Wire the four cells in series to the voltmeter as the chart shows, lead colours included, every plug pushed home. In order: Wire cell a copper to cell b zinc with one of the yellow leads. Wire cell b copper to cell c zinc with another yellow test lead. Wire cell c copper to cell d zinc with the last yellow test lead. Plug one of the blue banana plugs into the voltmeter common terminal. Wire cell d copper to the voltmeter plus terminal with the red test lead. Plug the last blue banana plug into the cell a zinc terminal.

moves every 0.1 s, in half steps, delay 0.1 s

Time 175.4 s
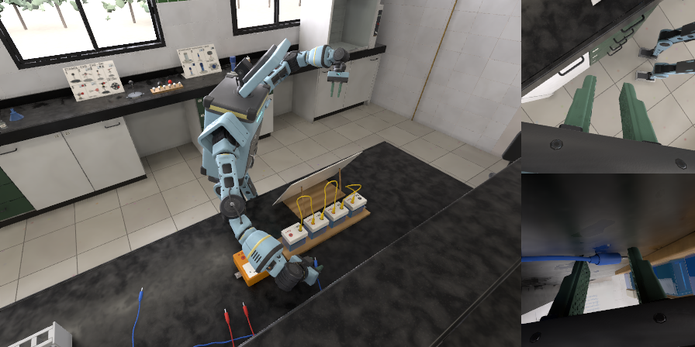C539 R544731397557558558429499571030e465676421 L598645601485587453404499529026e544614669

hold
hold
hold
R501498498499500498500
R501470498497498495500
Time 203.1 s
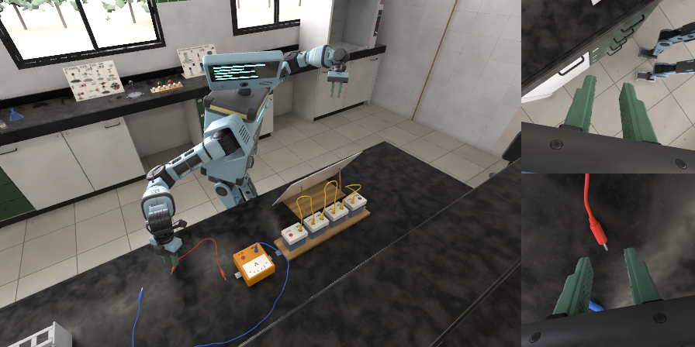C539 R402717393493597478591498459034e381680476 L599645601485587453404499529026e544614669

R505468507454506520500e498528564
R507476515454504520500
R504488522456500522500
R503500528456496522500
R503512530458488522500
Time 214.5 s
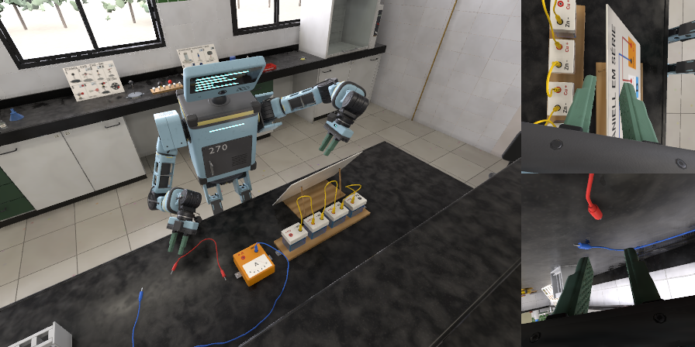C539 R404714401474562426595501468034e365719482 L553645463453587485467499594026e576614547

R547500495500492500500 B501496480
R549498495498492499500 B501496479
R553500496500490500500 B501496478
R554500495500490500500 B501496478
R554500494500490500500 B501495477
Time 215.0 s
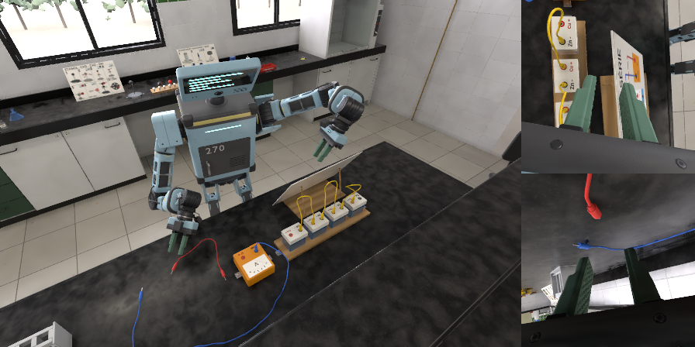C539 R404714401474562425595500468034e366719482 L545645454452587488474499597026e573614535

R556500494500490500500e536502490 B501495476
R556500493500490500500 B502495476
R557500495500490500500 B502495476
R559500494500490500500 B501496476
R557500494500490500500 B501496476
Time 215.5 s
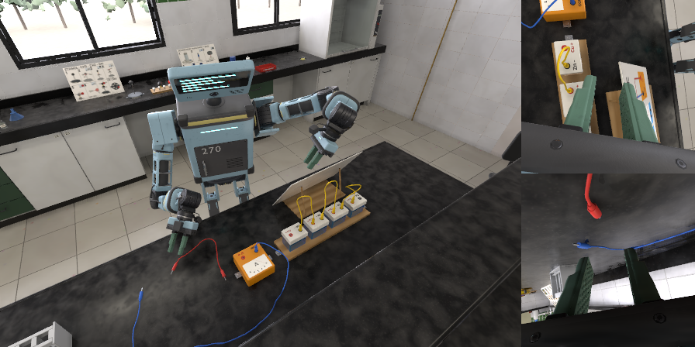C539 R404714401474562426595501468034e367719484 L534645443452587492483499598026e570614522

R556498495500490500500 B501496476
R554498494500492498500 B501495477
R552502495500492498500 B501495477
R551500496498490500500 B501496478
R549500495500490500500 B501496479
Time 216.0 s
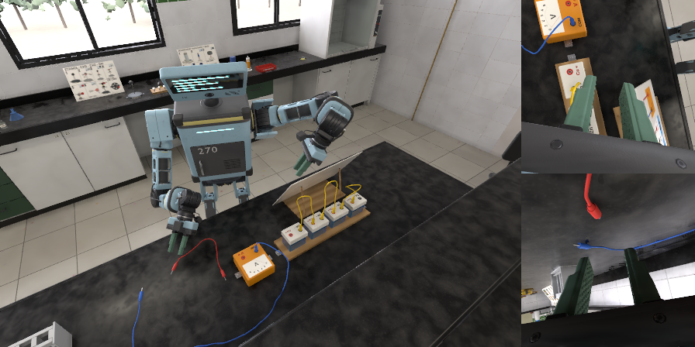C539 R404714401474562425595500468034e367718486 L521645433451587497492499600026e565614509

R547498495500492500500 B501496481
R543500496500494500500 B501497482
R539500495500494500500 B501497484
R536500497500494500500e524500498 B501497485
R530500498500494500500 B501497487
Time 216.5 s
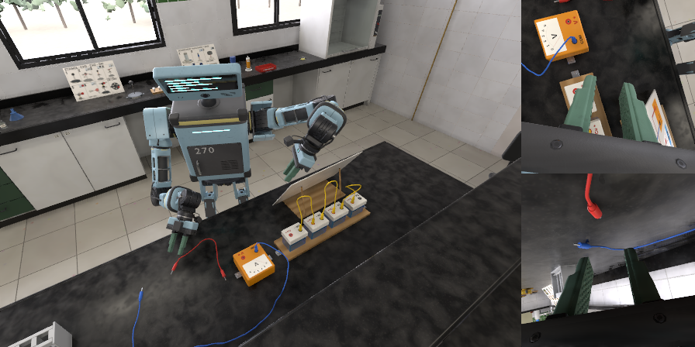C539 R404714401474562426595500467034e368717487 L513645428451587500498499600026e561614500

R526500497500494500500 B501498488
R522498497 B500498490
R518500499500498500500 B500499492
R514500498500498500500 B500499494
R510500498 B500499496
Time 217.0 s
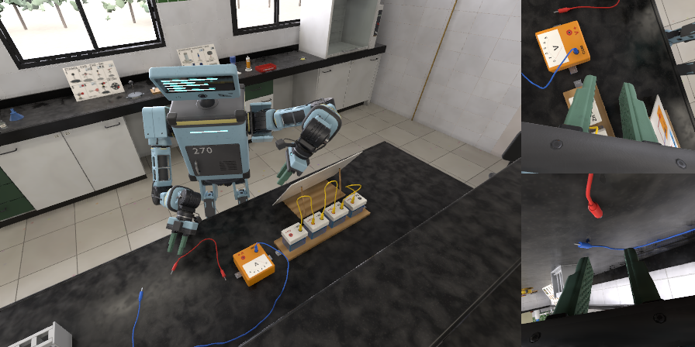C539 R404714401474562426594500467034e369716488 L507645425451587502502499600026e558614495

R504500500500498500500
hold
R500500500
hold
hold
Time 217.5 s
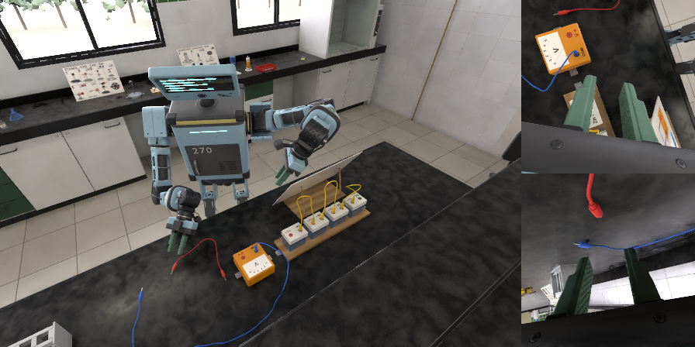C539 R404714401475562425595500468034e368716488 L507645424451587502503499600026e558614495

hold
R494524494500498500500
R486546488500496500500
R482556484500494500500
R484552484
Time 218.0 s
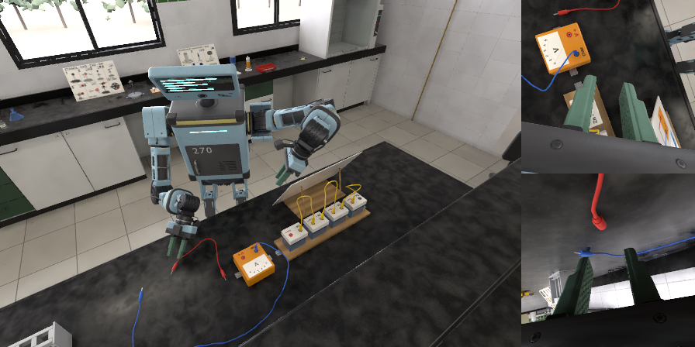C539 R402722399476562425595500470034e365717491 L507645424451587502503499600026e558614495

R490548488
R496538490
R498526492500498500500
R498516494
hold
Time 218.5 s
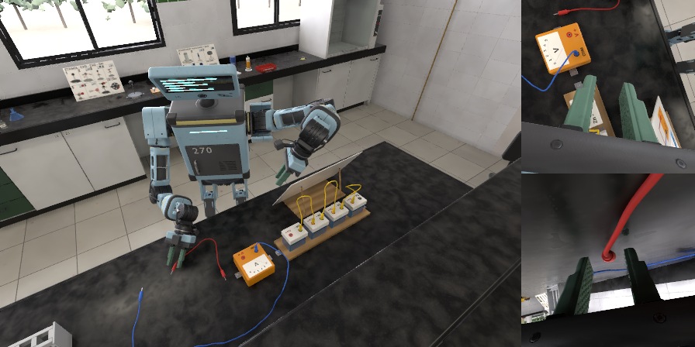C539 R400731396477562425596500471034e363718492 L507645424451587502503499600026e558614495

hold
hold
hold
R500500500500500500466 L500500500500500500508
hold
hold
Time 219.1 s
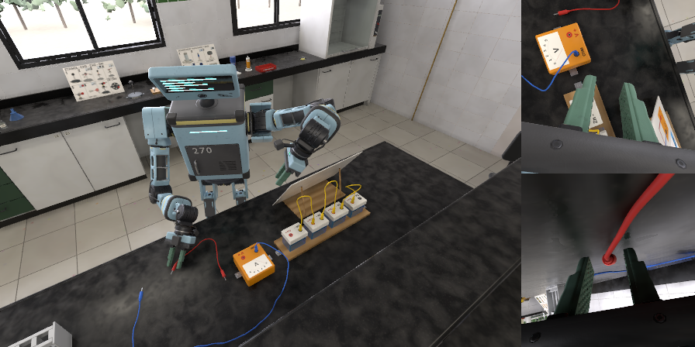C539 R400731396477562425596500471011e363718492 L507645424451587502503499600034e558614495

hold
R500498500 L498500498498502498500
R500488500 L492504492486514490500
R500476500 L484510484472528480500
R500468500 L468520472466534474500
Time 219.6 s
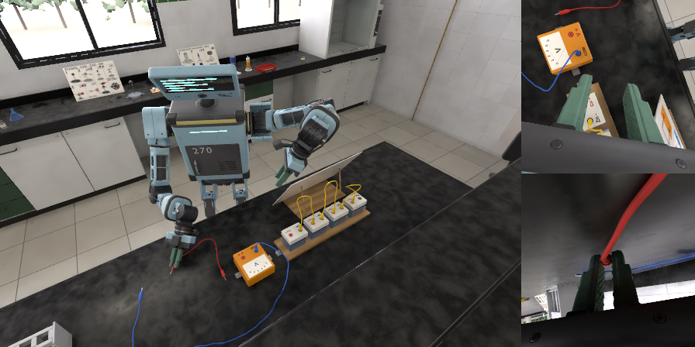C539 R400729396477562425596500471010e363718492 L506645423456590499510506599034e557613494

R500468498498498500500 L453532461464534472500
R498470494498490502500 L437544453464532470500e462482469
R498476490496484504500 L427554451466532470500e451480461
R498482486496482504500 L417562451466530468500
R496492482496480504500 L413572451466528468500
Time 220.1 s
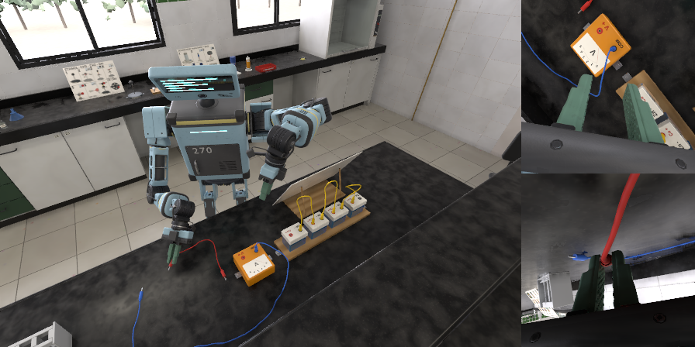C539 R400722395483560422598501479010e360716489 L490656412479596480545527585034e545609484

R494494478496480504500 L413576453466528466500
R494498476498480502500 L413580457468526466500e415492449
R494496476498480502500 L412582463470522464500
R492494480500480502500e476490496 L416586467471520462500
R494488484500478500500 L420588471471518460500
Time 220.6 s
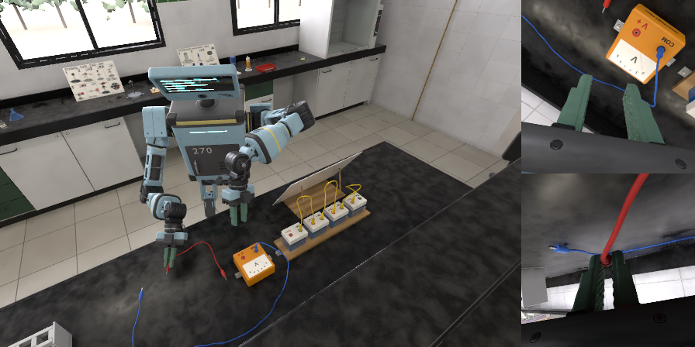C539 R399720388497558418600504500010e352713488 L465680399505588454575527560034e521608470

R496482486500478498500 L428588477471516456500e383538452
R498478490500480498500 L438584481471512454500e385556456
R500478496502480498500 L450578485473508454500e394574463
R502484500502482496500 L464570492477504460500e418584471
R502490502504484494500 L476564496482502468500e436578481
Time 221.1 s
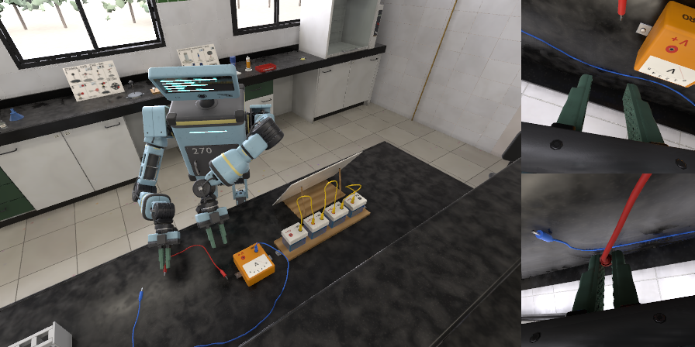C539 R398715386514558420598502518010e345709486 L449701395531567433588505546034e493624459

R502496502502490496500 L490540498490500482500
hold
hold
hold
hold
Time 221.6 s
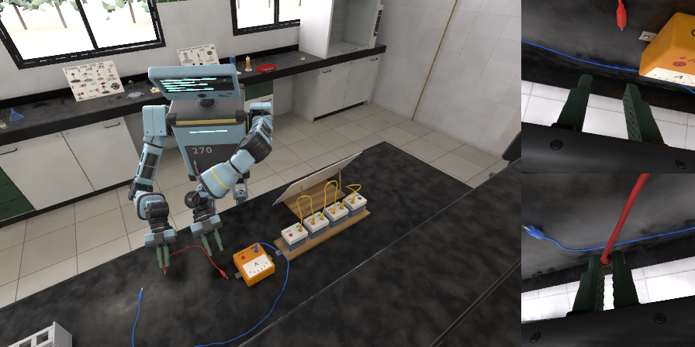C539 R399715386519559421597500523010e343709486 L448706394536562430589500546034e488630458

hold
L508536486498504498500e512542490
L514572474494506498500e522580486
L518588472496506498500e516592488
R500498498500500500500 L512576474496504498500e510582496
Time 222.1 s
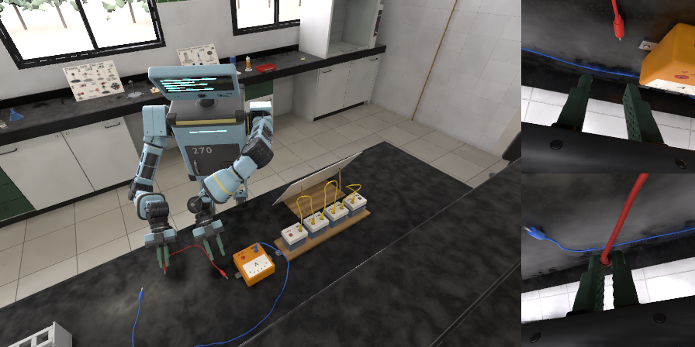C539 R399715387519559421597500523010e343709486 L450716391535560428590500544034e491643456

L510572480e506576500
L508562484
L506532488
L502512496
hold
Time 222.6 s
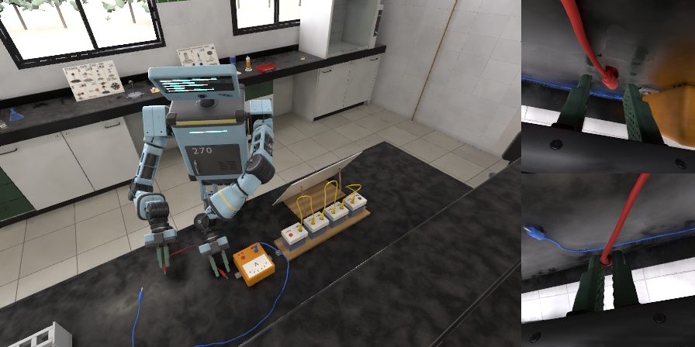C539 R399715386519559421597500523010e343709486 L452730386535559427591500543034e491655456

hold
L498502504500498500500
L498502506500496500500
L496502506
hold
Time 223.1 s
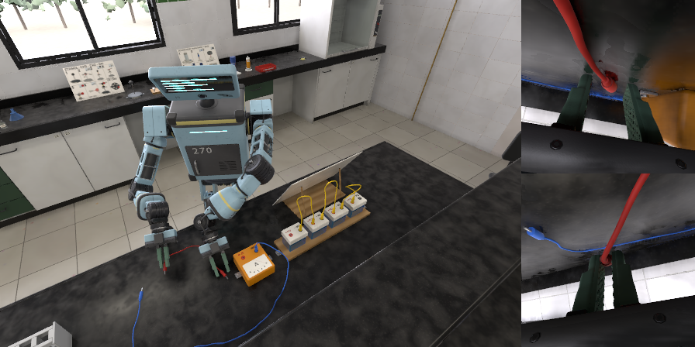C539 R399715386519559421597500523010e343709486 L452731387536559427590500544034e490656456

hold
hold
L500500500500500500466
hold
hold
hold
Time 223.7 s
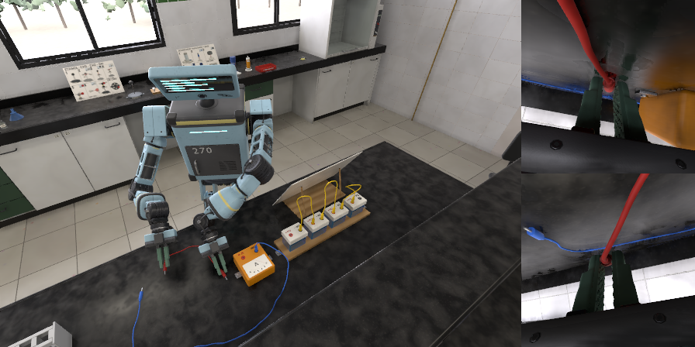C539 R399715386519559421597500523010e343709486 L452731388536559427590500544010e490656456

hold
hold
R504484500508500490500 L500478500
R508458502520500474500 L500434500
R516432502529500462500 L500398498498500502500
R524420502533502460500e527466454 L500392500498504504500
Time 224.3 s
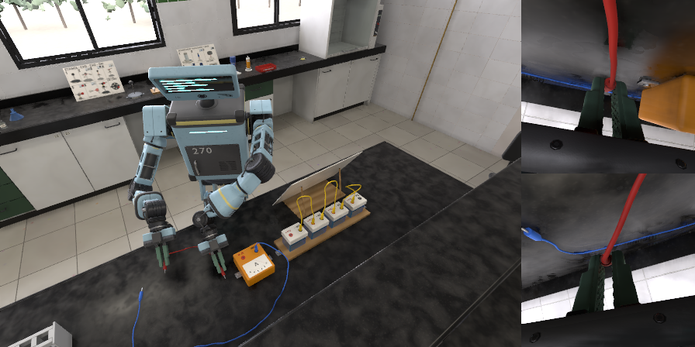C539 R400707387528565429596481521010e344705481 L452718387535558427590501544010e494647456

R530414502537506462500e541460447 L500408502496512514500
R538410503538508465500 L502428506494524530500
R544412503538512467500 L508438516493532540500
R550414505540516471500 L520430528497532544500e636458534
R556418505540518473500 L533416538503530546500e645456552
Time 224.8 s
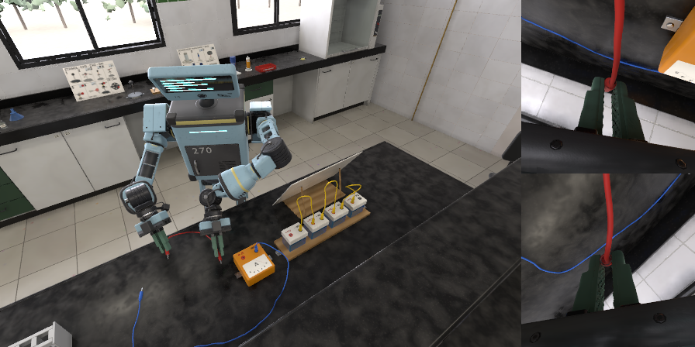C539 R411684387545574450585447499010e357692466 L453698391503560420593527524010e519633460

R560426507540522475500 L547408549511528544500e649460572
R564440509540524479500 L561410553517524542500e639464588
R566450511538526481500 L573414553523518538500e621466596
R568468511538530483500 L583426551530512534500e607488595
R566482511538532485500 L591438547534504530500e595526587
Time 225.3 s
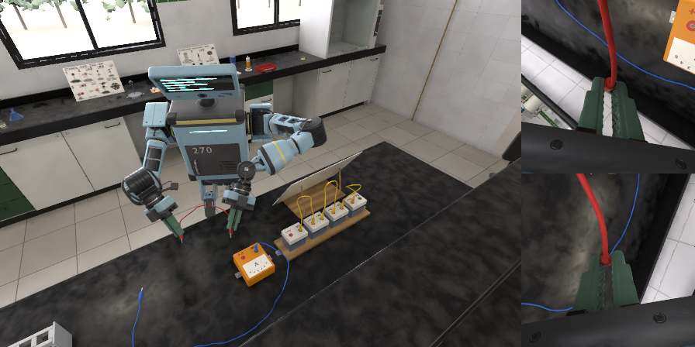C539 R426669390551579466570439463010e375677458 L468676403468566432582555515010e553625483

R568490511534532486500 L599444541538498529500e577536579
R568504515534534486500e548482501 L608460537544494527500e557526571
R568518517534538488500e532490502 L608476531548488525500e541516557
R564530517534538488500e520494502 L604492523550482521500e525514538
R562540515532540490500e516502504 L596510517550478519500e516512522
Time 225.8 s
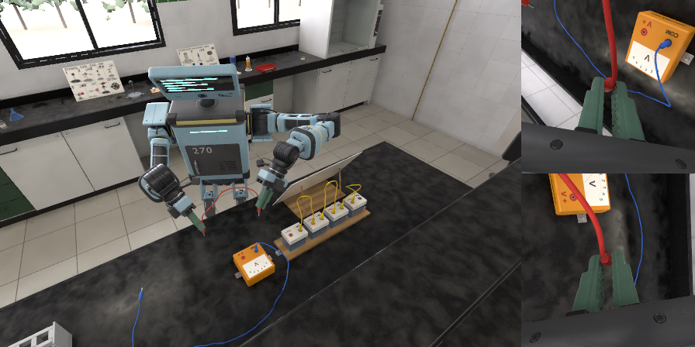C539 R445670394551583476545451425010e386672458 L495665414453576456564564542010e568632501

R558548515530542490500e518510506 L586526511548476517500e508510512
R554558515530542492500e518518510 L578538505548472515500
R548562515528544492500e520522514 L568542503548468513500
R542566515526546492500e520528516 L558552501546468511500
R538564513524546492500e514528514 L548556499544468511500
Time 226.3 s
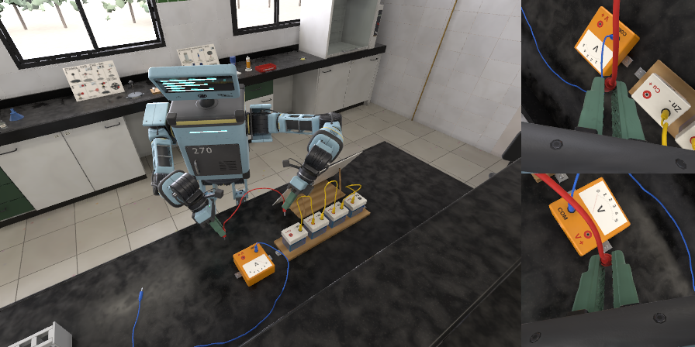C539 R459685398548586479506473404010e391677461 L516673416449584479540544580010e568634501

R532568510524546492500e514530516 L538564499542466511500
R524568508522546492500 L530566498542464509500
R518562506520546492500 L522568498540464509500
R512560506520548492500e508526516 L512572500540462509500
R506546502516540494500e498516508 L506558500532470508500
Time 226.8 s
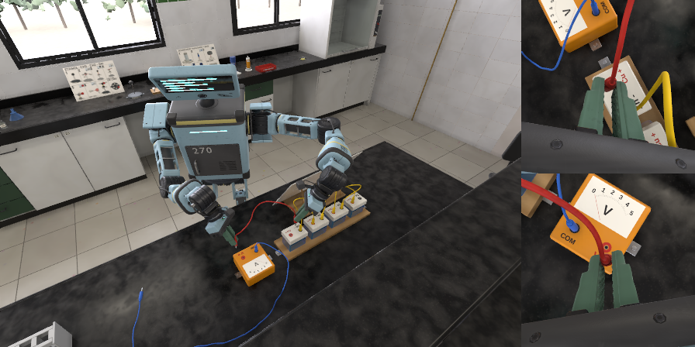C539 R466702401544587477463494407010e395685466 L525691416446584495507511599010e566639495

R500522500e496506502 L502528500514484504500
R498506500
R500498502500500500500 L500500502500500500500
L500500500
hold
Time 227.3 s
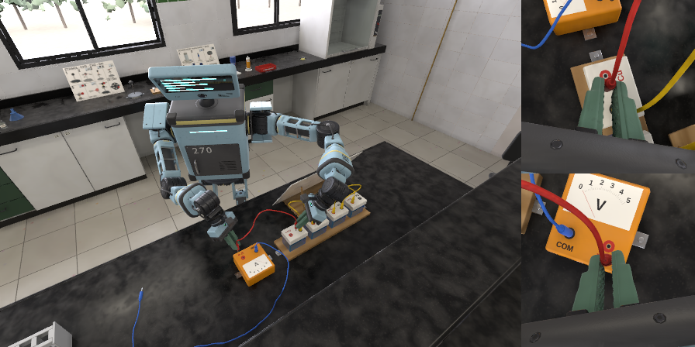C539 R466707401542588476451500413010e394686466 L525696416443582497496500600010e565640494

hold
hold
hold
Le498486498
Le494474494
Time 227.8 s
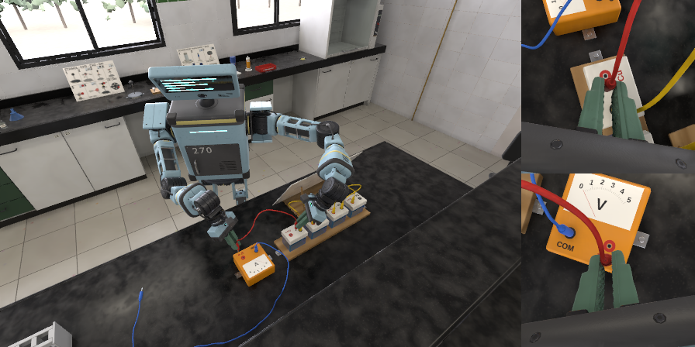C539 R467707401542588476451500413010e394686466 L526696416443582498496500600010e565639494

Le494474496
L498498500e494476496
R500502500 Le492476494
Le492476496
hold
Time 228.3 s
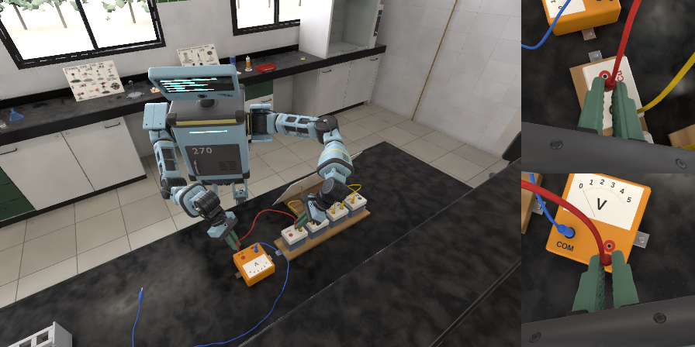C539 R467706401542588476451499413010e394686466 L525696416444582497496501600010e563632493

hold
hold
hold
R508508494500500498500 L492506500502500502500
R516516490 L484512498502500504500
R520520488 L480516498502500506500
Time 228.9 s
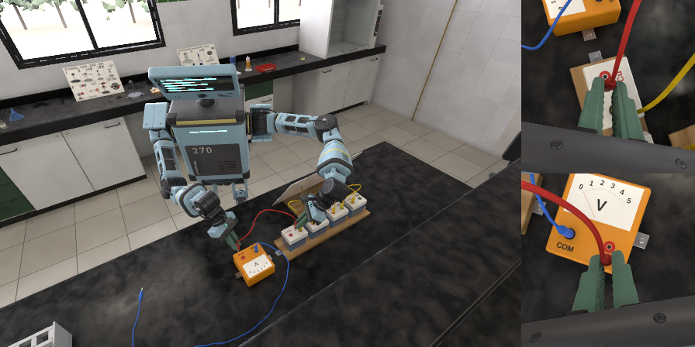C539 R468708400543587476451500413010e396685466 L524697416443582498496499600010e563633492

R520520488500500498500 L480516498500500506500e502522496
R512518494 L488516500500500504500e504524498
R504516498 L496516500e502518500
R500508500
L500502500
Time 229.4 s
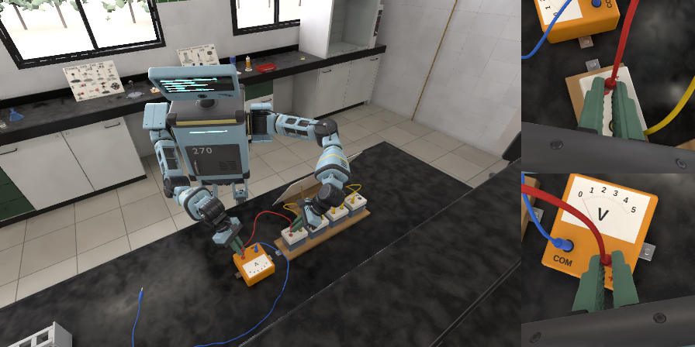C539 R471712398544587476451501413010e398684467 L521701416440580498496499600010e563637491

hold
hold
hold
R498500500
R498502500 L500502500
R496504502 L500504500
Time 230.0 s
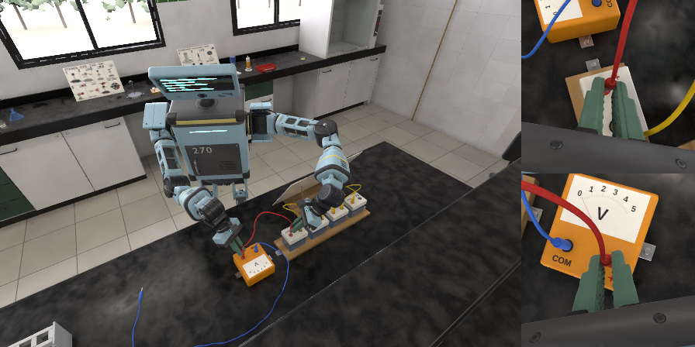C539 R471713399543587476451501413010e398685467 L521701416440580498496499600010e563637491

R496506502 L500506500e502512498
R498506500 L500506500e504516502
R502506498 L500508500
R504506498 L498506500
R502508498 L498508500
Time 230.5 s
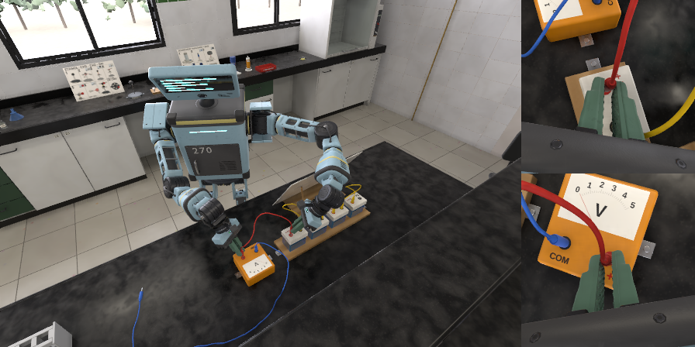C539 R471714399544587477451501413010e398685467 L521703416440580498496499600010e563640491

R498508500 L500508500
R498508500
L500506500
hold
hold
R500508500502502504500 L502508498500500508500
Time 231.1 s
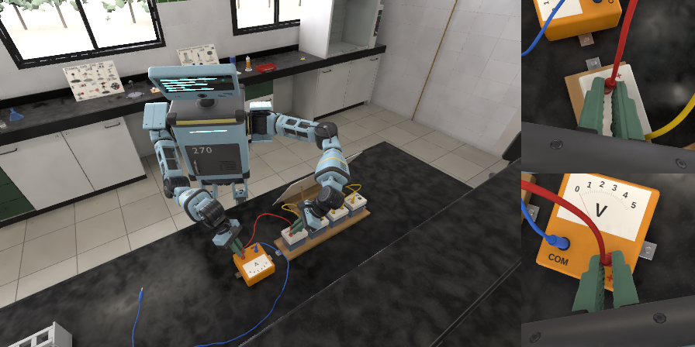C539 R471715399544587476451501413010e397686468 L521704416440580498496499600010e563640491

R500512498502502506500 L502512500500500514500e504528500
R498514500496500496500 L498514500500500498500e502514500
R496514500492500484500 L494512500500500480500e498494498
R500512498500500496500 L496514500500500494500e500504498
R502516496510500516500 L502516500500500516500
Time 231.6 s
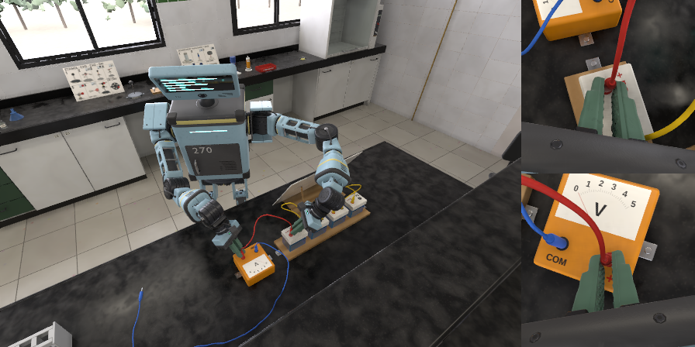C539 R471716399548583473450501413010e396689469 L521705416442581498496499600010e564643491

R502520498504500506500 L500518500502500506500
R498520500494500490500 L496518500502500486500
R498522500498500494500 L496522500500500490500
R502526498506500510500 L500526500502500506500
R502528498506500510500 L500528500502500506500
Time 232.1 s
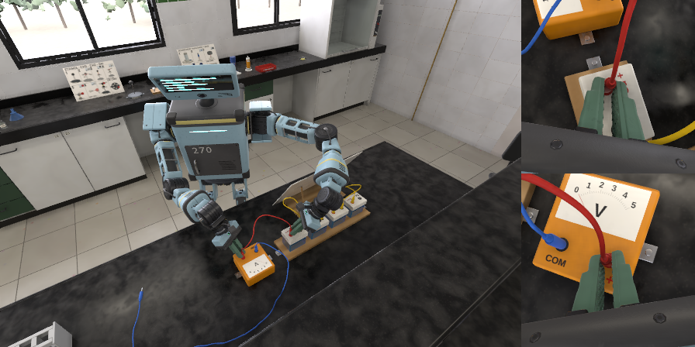C539 R471718399546585474451500413010e397688469 L521707416438578498495499600010e564644491

R500524498502500502500 L498522500
R500524498 L498522500500500494500
R500522498504500502500
R498514500506500506500 L500514500502502494500
R498506500 L502504500
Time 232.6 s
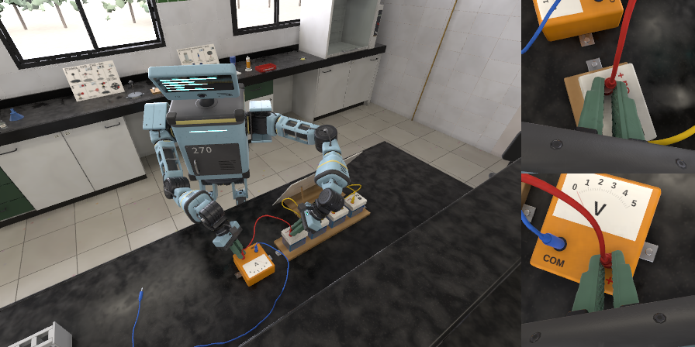C539 R471718399545585474451500413010e397688469 L521707416438578497496500600010e564644491

R496500500 L502500500502500494500
R496498500504500504500 L502496500
hold
R496496502
hold
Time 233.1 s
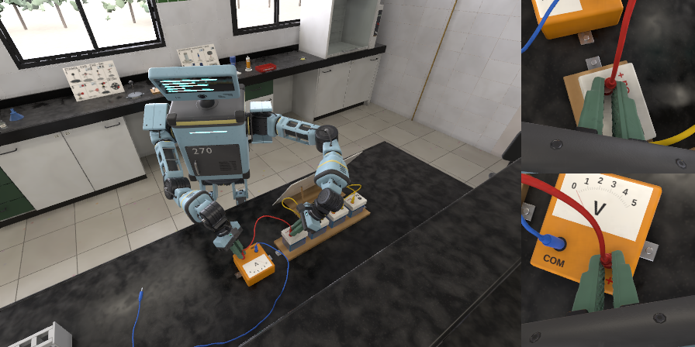C539 R471718398544587476451501413010e397687468 L521707416440580499496499600010e564644491

hold
R496496502500500502516 L502496500500500498516
hold
R496498502
hold
R498500502 L514486500
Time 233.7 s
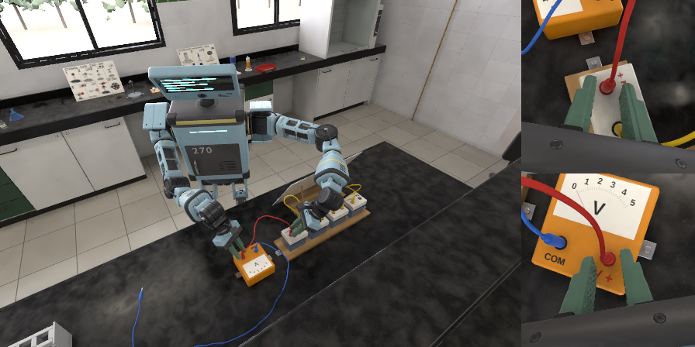C539 R470717399543587476451500413026e397687468 L521706416440580498496499600026e564643491

R494488504 L538454501e506480512
R490480506 L558424501498498500500e510470518
R488476510 L564408501498494498500e510468520
R488476510 L554400499500486496500e510466524
R486474508 L538388491498472492500e512462528
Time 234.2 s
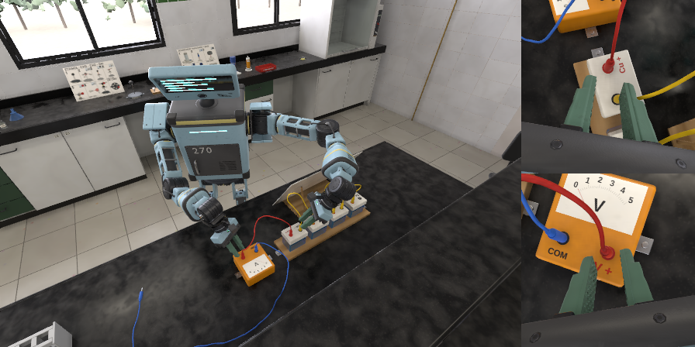C539 R468711400543587476451500413026e395688468 L534685416442581494490500600026e566636496

R484474508 L516386482498462490500e508458528
R484470508 L490384480500456490500e498446518
R486470510 L468396482504452490500
R488470512502500498500 L448416487508450490500
R492476516 L436444501512448490500
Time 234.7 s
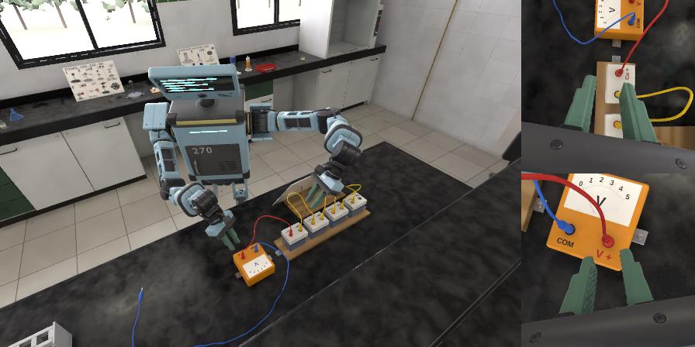C539 R464704402543587476451500413026e392688467 L532659412455586476455502589026e565623501

R494478522 L430462515514448492500
R494482528500500498500 L432482533518450494500
R496486532 L435500547522452494500
R500492534 L443516559526452494500
R502496532 L449528571528452494500
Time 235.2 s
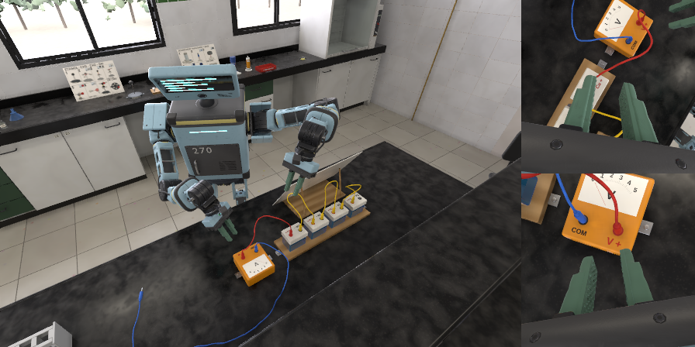C539 R462699409545586476451501413026e390691468 L514653419474593474420495559026e562614502

R502496530 L461536579530454492500e498496500
R502498532e492508504 L469540584532458492500e500506496
R504498530e486504498 L479542582534460490500
R506498526e486502496 L487542578536460486500
R506500524e494502498 L493538566538462485500
